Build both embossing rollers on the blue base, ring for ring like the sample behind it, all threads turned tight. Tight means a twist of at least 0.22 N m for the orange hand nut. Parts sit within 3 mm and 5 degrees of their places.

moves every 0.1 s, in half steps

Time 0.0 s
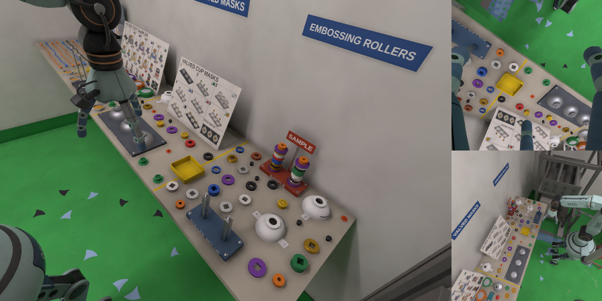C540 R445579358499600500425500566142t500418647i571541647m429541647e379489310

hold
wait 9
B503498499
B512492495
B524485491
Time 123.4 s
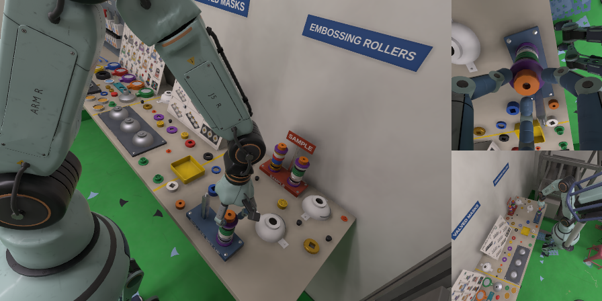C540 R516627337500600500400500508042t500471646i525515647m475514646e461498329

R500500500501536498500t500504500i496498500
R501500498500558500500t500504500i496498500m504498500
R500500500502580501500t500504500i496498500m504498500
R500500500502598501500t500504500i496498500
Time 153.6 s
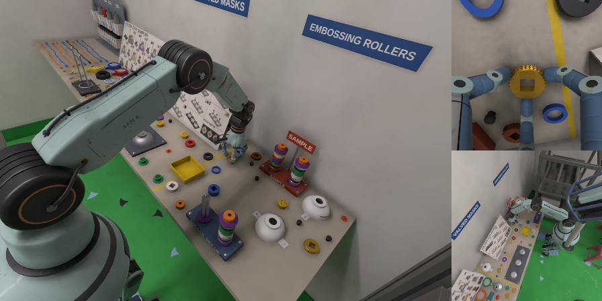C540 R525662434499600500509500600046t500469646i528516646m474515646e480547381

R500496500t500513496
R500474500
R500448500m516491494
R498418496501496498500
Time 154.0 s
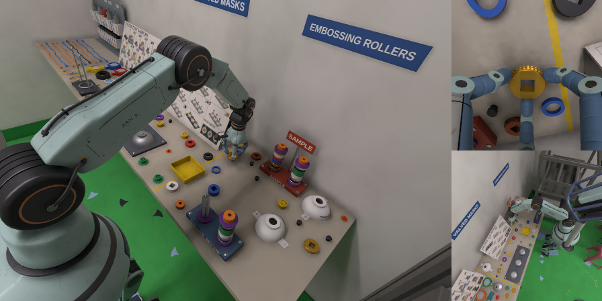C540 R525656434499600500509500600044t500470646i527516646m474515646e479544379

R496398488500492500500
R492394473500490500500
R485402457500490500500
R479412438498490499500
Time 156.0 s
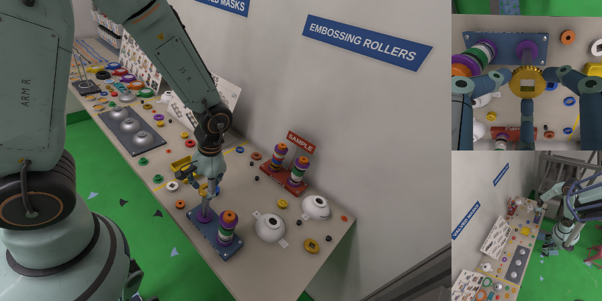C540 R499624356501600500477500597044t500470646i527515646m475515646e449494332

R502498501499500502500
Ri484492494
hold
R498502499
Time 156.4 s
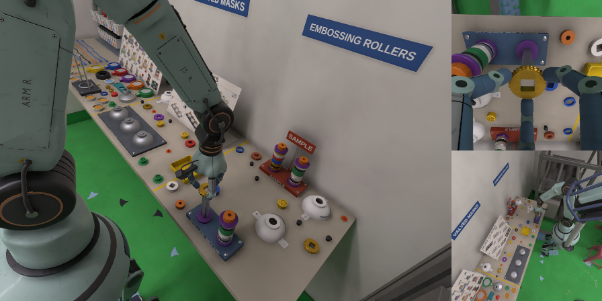C540 R500624356500600500477500597044t500470646i527515646m475515646e449494332

R499510497
R499518497
R501522498
R500522500
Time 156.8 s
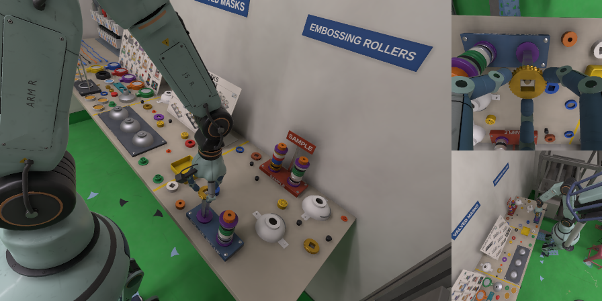C540 R500627355500600500477500597044t500470646i527516646m475515646e452495333

R500524500
R500528500
R500542500
R500556500
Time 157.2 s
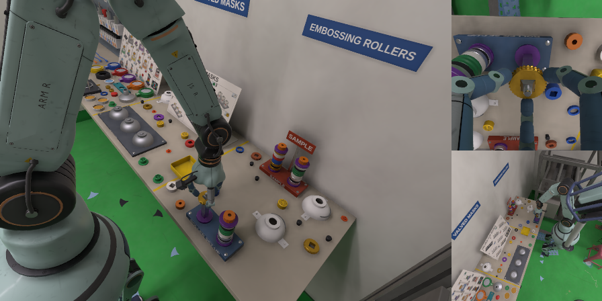C540 R500633355500600500477500597044t500471646i527516646m475515646e458498336

R500564500
R500564500
R498556499
R498544499
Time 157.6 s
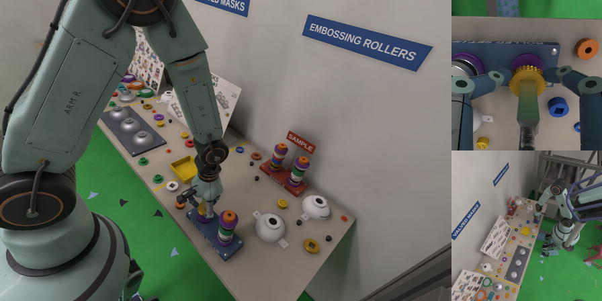C540 R500647355500600500477500597044t500471646i527516646m475515646e469505342

R498524499
hold
hold
Rt500509497i488494496m512494495
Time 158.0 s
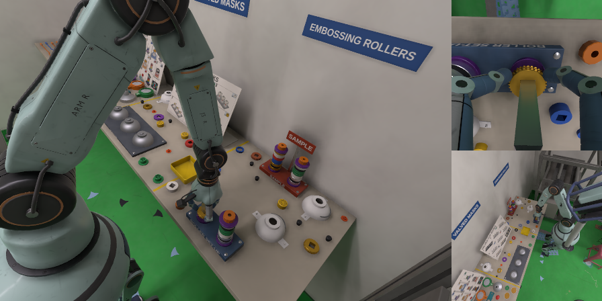C540 R500652355500600500477500597044t500471646i527516646m474515646e471507343

Rt500503499i496498499m504498499
Rt500499500i501500500m499500500
R500500500t500497500i503501500m498501500
Rt500496500i503501500m498501500
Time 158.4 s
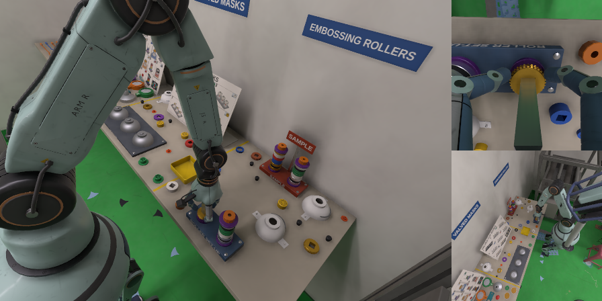C540 R500652355500600500477500597048t500469646i528517646m473516647e471507343

Ri502501500m497502500
Rt500497500
hold
R500496500i501500500
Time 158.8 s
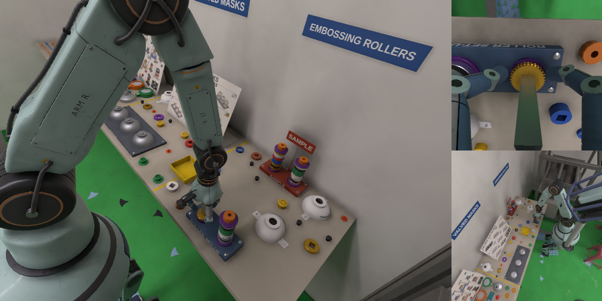C540 R500652355500600500477500597054t500465646i530518646m470518647e471507343

R500478500t500499500m499500500
R500454500500502500500
R500428500502508501500
R499410504502512501500
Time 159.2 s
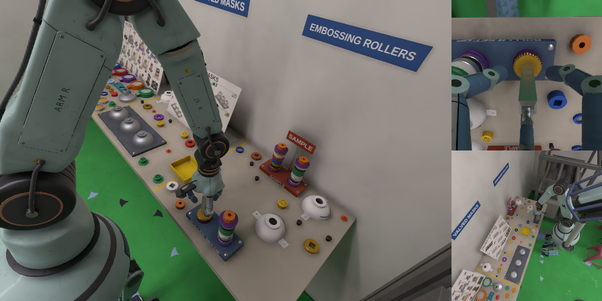C540 R500639355500600501480499598055t500464646i531518646m469518647e464501339

R500406519500516500500
R501412539500518500500
R501438568499518502500
R499466588499520502500
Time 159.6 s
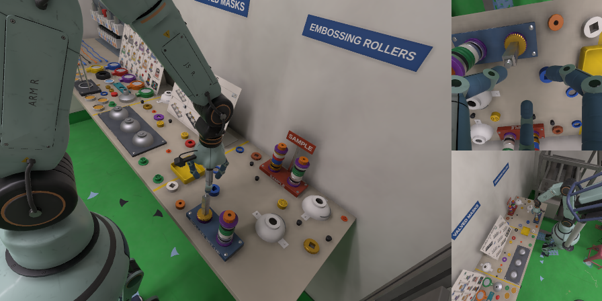C540 R499623366500600500494500600055t500464646i531518646m469518647e450495335

R501484601502520501500
R501496604502518501500
R500500605502520501500
R500500605502520501500
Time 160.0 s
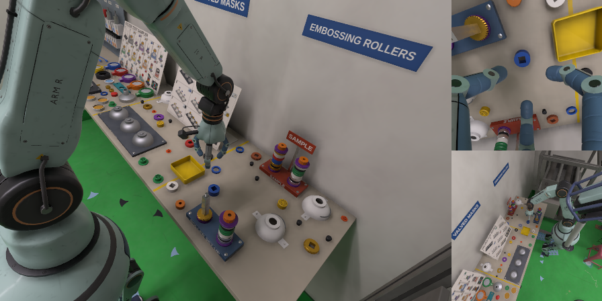C540 R499622386500600499507501600055t500464646i531518646m469518647e453498344

R499502603503518499500
R499504603503518499500
R499508603502520501500
R499518603502520501500
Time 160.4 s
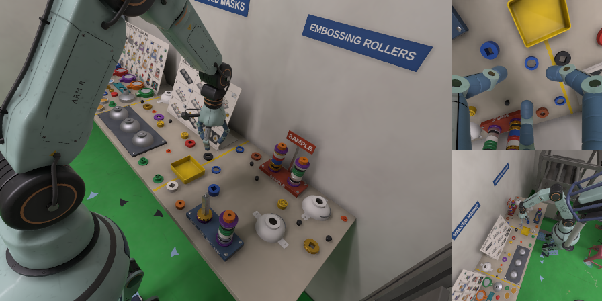C540 R499623412500600499524501597055t500464646i531518646m469518647e457505356

R498534597503520499500
R499548588503520499500
R500566572503518499500
R500582558502518501500
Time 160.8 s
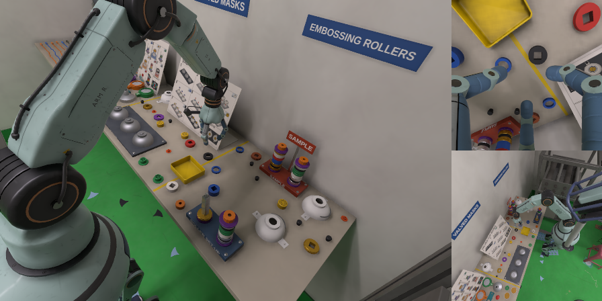C540 R498635430500600500538500593055t500464646i531518646m469518647e461516370

R501592539502518501500
R502596523503518499500
R502580511503512499500
R501556503
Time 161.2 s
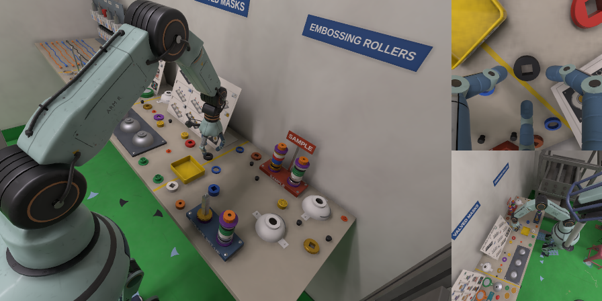C540 R498653434499600500547500588055t500464646i531518646m469518647e466529380

R500530500501502498500
R499510497
hold
hold
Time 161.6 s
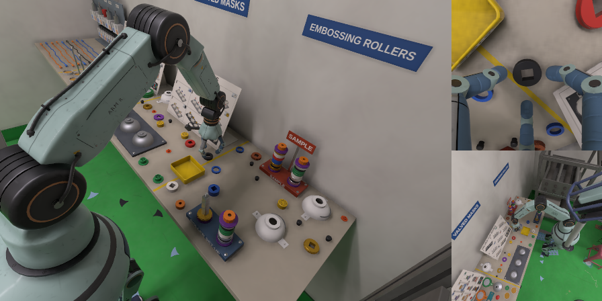C540 R498656434500600500548500588055t500464646i531518646m469518647e467531381

R502514501
R502528501
R502532501
R501526503
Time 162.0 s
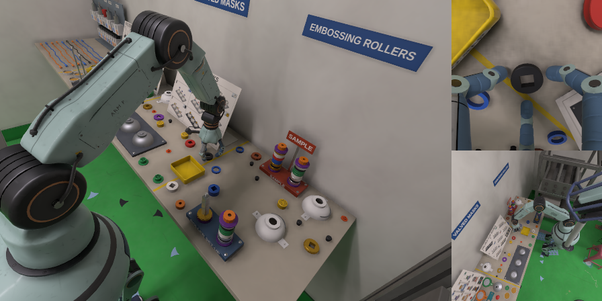C540 R498661434500600500548500588055t500464646i531518646m469518647e468535382

R499516502
hold
hold
Rt500504500i497498500m504498500
hold
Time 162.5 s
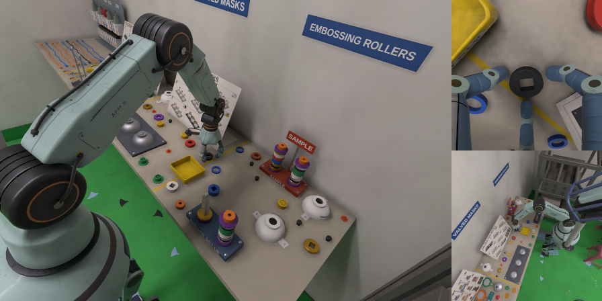C540 R498662435500600500548500588054t500465646i530517646m469518646e468536383

Rm504498500
Rt500504500i497498500m504498500
Ri497498500m504498500
Rt500504500m504497500
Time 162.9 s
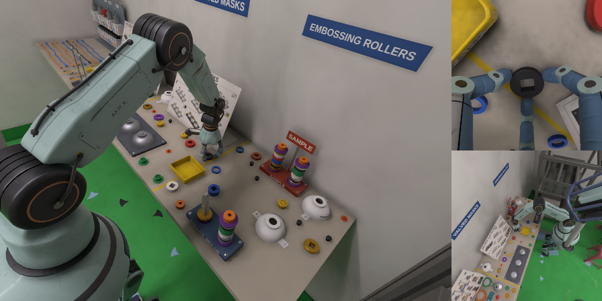C540 R498662435500600500548500588042t500471646i526515646m475515647e468536383

Rt500504500i497499500m504497500
Rt500501500i497498500m504497500
Rt500501500m503498499
Rt500505498i493496498m507496497
Rt500509497i490494496m511494495
hold
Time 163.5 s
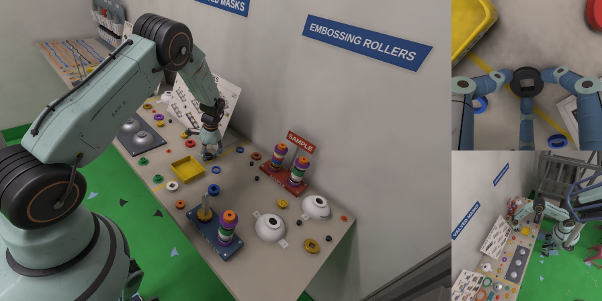C540 R498662435500600500548500588039t500472646i525514646m477513646e468536383

R500496500
R502476501
R500450500i490495496
R499422497500494500500
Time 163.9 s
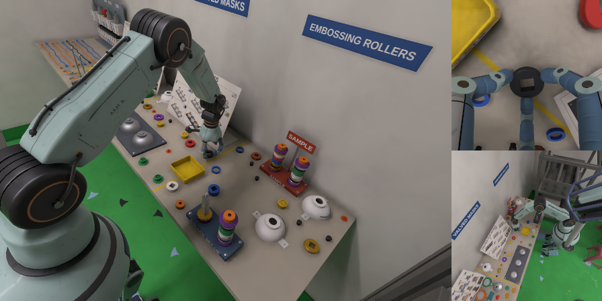C540 R498657435500600501548499588039t500472646i525514646m477513646e467532381

R499404490500488500500
R500396474500484500500
R500402460498482499500
R501414441497482501500
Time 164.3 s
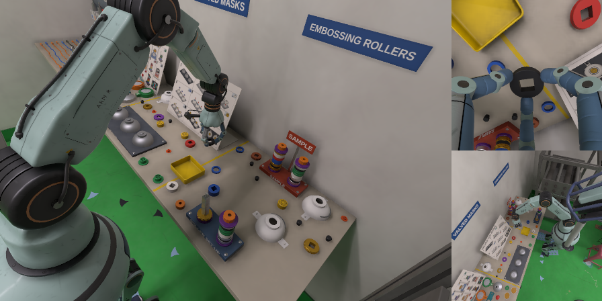C540 R498635429501600501538499593039t500472646i525514646m477513646e462518371

R499430425499482502500
R500446409499482502500
R501462400497482501500
R502480396498482499500
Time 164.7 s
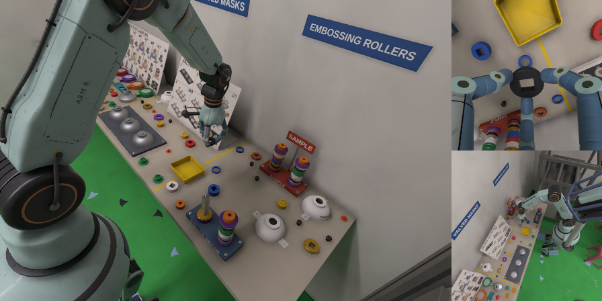C540 R499623410500600501525499597039t500472646i525514646m477513646e457505356

R501492393498482499500
R501498390497482501500
R501500390497482501500
R501500390497482501500
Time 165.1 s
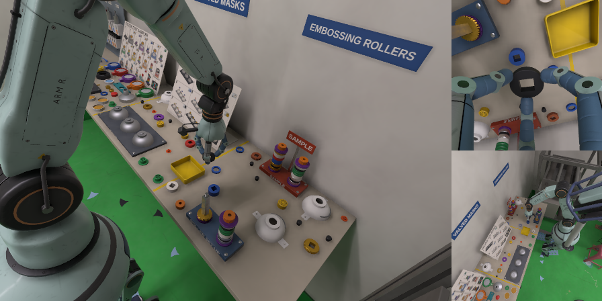C540 R499622387500600501511499599039t500472646i525514646m477513646e453498344

R501500393498482499500
R500502395498484499500
R501502397497484501500
R500506421497486501500
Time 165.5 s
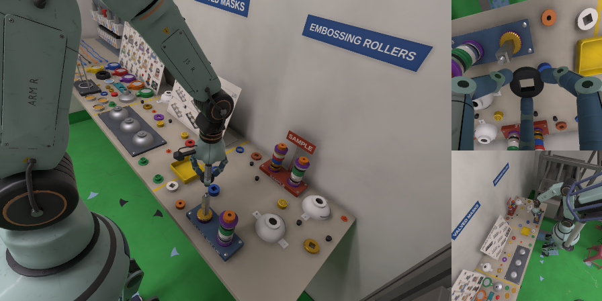C540 R499622366500600501499499600039t500472646i525514646m477513646e449494334

R500512445497490501500
R502510472
hold
R500500500i491494496m509494496
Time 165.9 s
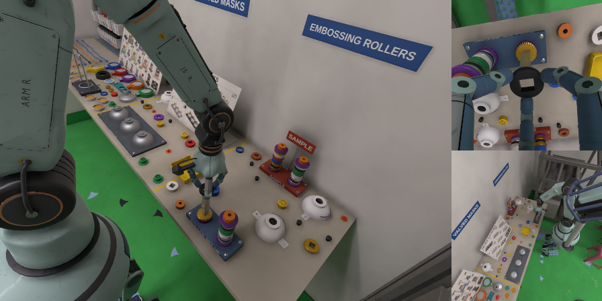C540 R499624356500600500493500600039t500472646i525514646m477513646e449494332

hold
R500502500
R501510498
R499520497500498500500
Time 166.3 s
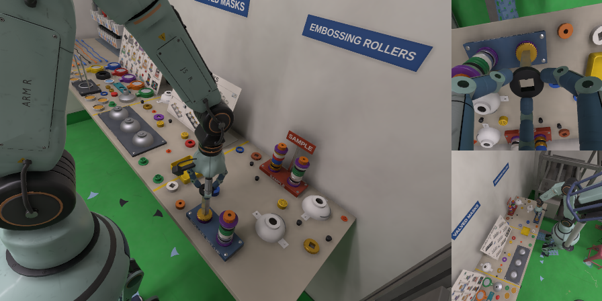C540 R499625356500600500493500600039t500472646i525513646m477513646e450494333

R499524497
R500524500
R500524500501500498500
R500528500
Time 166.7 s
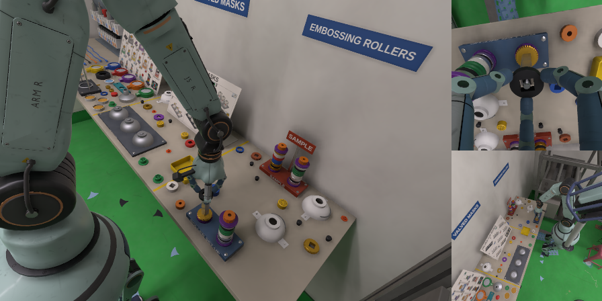C540 R499630356500600500492500600039t500472646i525513646m477513646e454496334

R500542500
R498556499
R498566499
R498568499
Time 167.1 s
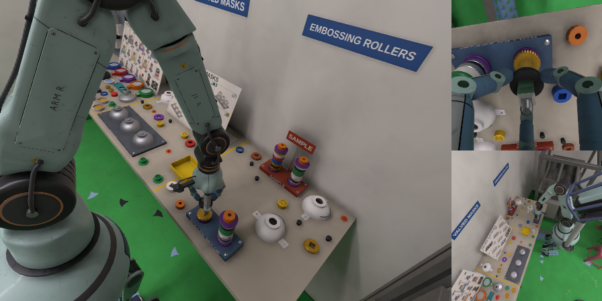C540 R500641356500600500492500600039t500472646i524514646m477513646e463501339

R498560499
R498546499
R498526499
R498508499
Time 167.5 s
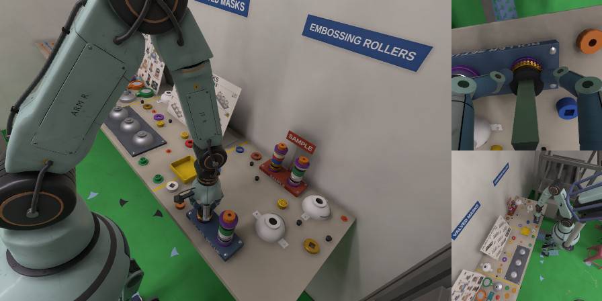C540 R500651356500600500492500600039t500472646i524514646m477513646e471507343

hold
hold
Rt500504499i496497499m505497499
Rt500499500i499500500m501500500
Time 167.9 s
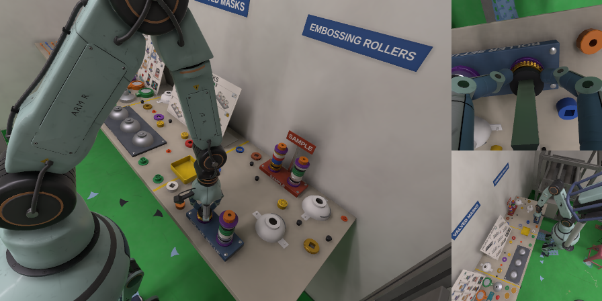C540 R500652356500600500492500600040t500472646i525514646m476514646e471507343

Rt500498500i502501500m498501500
Rt500496500i504502500m497502500
Rt500491500i508504500m492504500
Rm492505499
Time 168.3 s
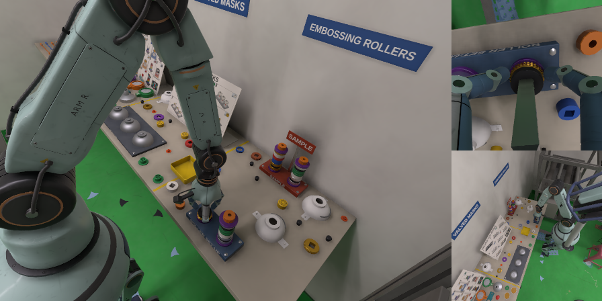C540 R499652355500600500492500600052t500465646i530517646m471517647e471507343

Rm494503500
hold
R502486501
R502462501
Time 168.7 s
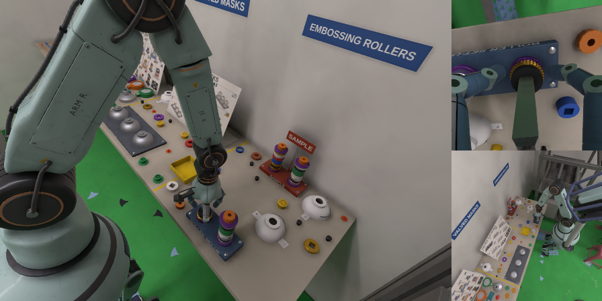C540 R499650356500600500492500600060t500462646i533519646m467519646e470506343

R504434501
R511410498500502500500
R528400494500504500500
R548404489500506500500
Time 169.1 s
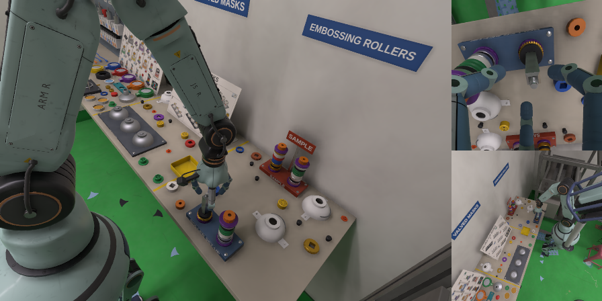C540 R504630355501600501494499600060t500462646i533519646m467519647e457497335

R570424484499506502500
R591444481499504502500
R604468477500504500500
R609486476500506500500
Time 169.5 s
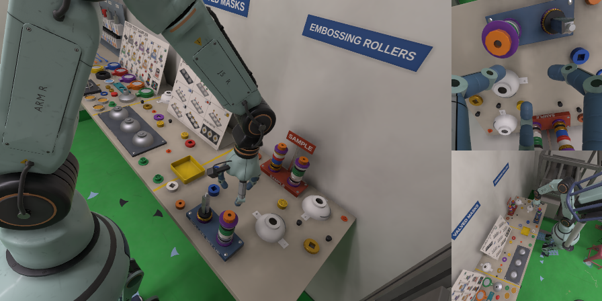C540 R524619350500600501498499600060t500462646i533519646m467519647e459498332

R612496476498506499500
R612500476498504499500
R609502476498504499500
R610502474501506498500
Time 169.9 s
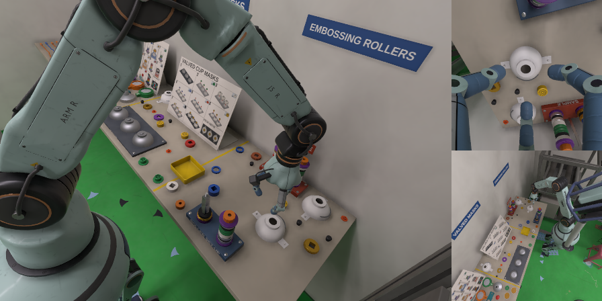C540 R548619345499600500502500600060t500462646i533519646m467519647e475506332

R610506474501506498500
R610512474499506497500
R608526478499506497500
R600544480
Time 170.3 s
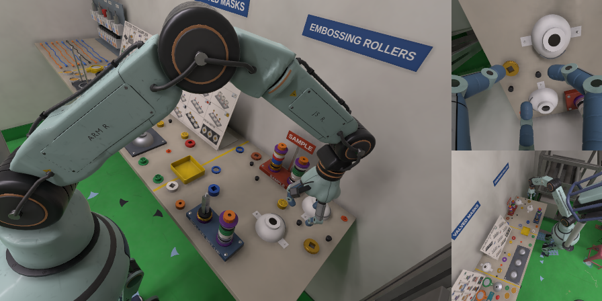C540 R572623340499600500506500600060t500462646i533519646m467519647e492520331

R587562481498504499500
R573582484498506499500
R554596490501506498500
R535604494501504498500
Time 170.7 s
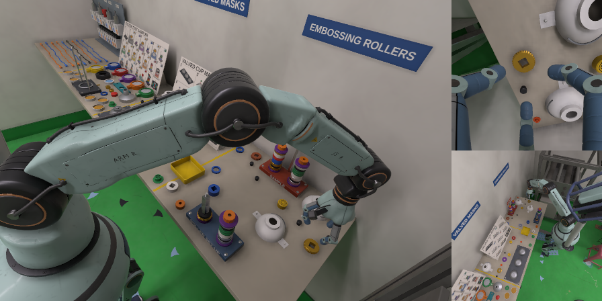C540 R586641337499600500510500600060t500462646i533519646m467519647e506541329

R519596496499504497500
R508580498
R502550501
R499524502
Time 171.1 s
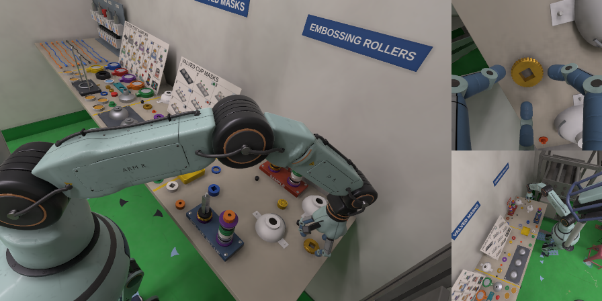C540 R588656337500600500511500599060t500462646i533519646m467519647e511553329

hold
hold
hold
R500514500
R500526500
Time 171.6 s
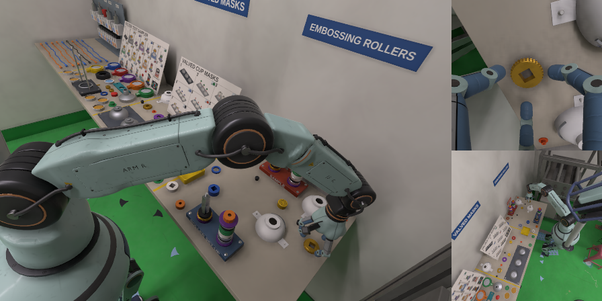C540 R588657337500600500511500599060t500462646i533519646m467519647e511554329

R499530502
R501524503
R500514500
R500504500
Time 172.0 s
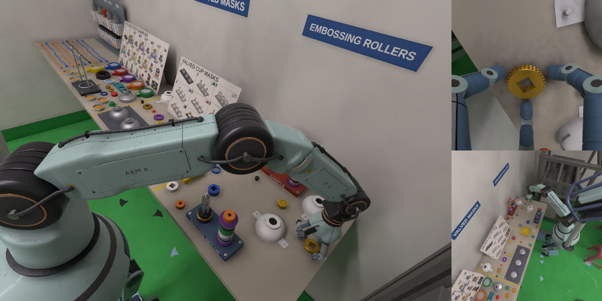C540 R588662337500600500511500599060t500462646i533519646m467519647e512557329

R500500500
hold
Rt500504500i496498500m504498500
hold
Rt500504500m504498500
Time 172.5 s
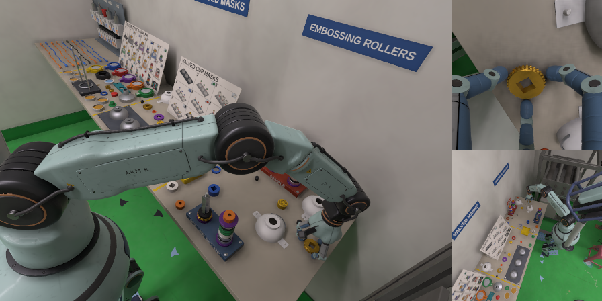C540 R588662337500600500511500599053t500465646i530517646m470517647e512557329

Rt500504500i496498500m504498500
Rt500504500m504498500
Rt500501500i497498500m504498500
Rt500498500i500500501m504498500
Rt500503499i496498499m504498499
Rt500509498i490494497m510494496
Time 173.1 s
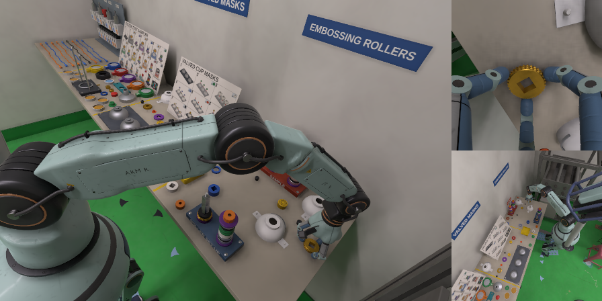C540 R588662337500600500511500599048t500467646i528516647m473515647e512557329

Rt500514496i484491493m516491493
R500496500t500513496i484491493m516491493
R500474500
R500448500
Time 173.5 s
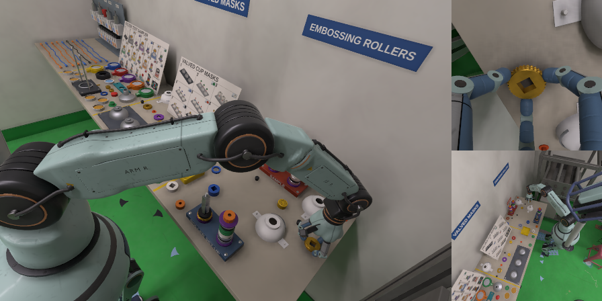C540 R588660337500600500511500599044t500469646i526515646m475514646e512555329

R494420501501502498500
R489400502500504500500
R476392503500506500500
R461398508500506500500
